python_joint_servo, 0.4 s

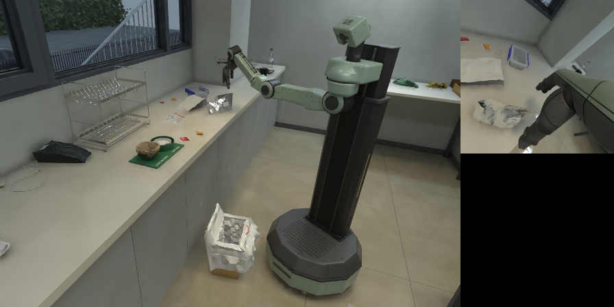R joints 85 79 44 -21 -89 27, 92 -835 1016, -3 -3 -100, -47 -88 5, 115, tips 20 -13 147, 30 121 151, 8 126 150, -14 48 80. Torso joints 408. Base. Camera 1340 729 1534, -57 -68 -47, -78 62 4
arm.servo_j([1.485, 1.384, 0.767, -0.365, -1.552, 0.465])
arm.gripper.move(0.115)
arm.move_thumb(0.020, -0.013, 0.147)
arm.move_index(0.030, 0.121, 0.151)
arm.move_middle(0.008, 0.126, 0.150)
arm.move_ring(-0.014, 0.048, 0.080)
torso.move(0.408)
base.move(0.000, 0.000, 0.000)

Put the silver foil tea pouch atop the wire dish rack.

arm.servo_j([1.498, 1.274, 0.934, -0.266, -1.477, 0.368])
arm.gripper.move(0.096)
arm.move_thumb(0.020, 0.002, 0.149)
arm.move_index(0.030, 0.113, 0.150)
arm.move_middle(0.008, 0.116, 0.150)
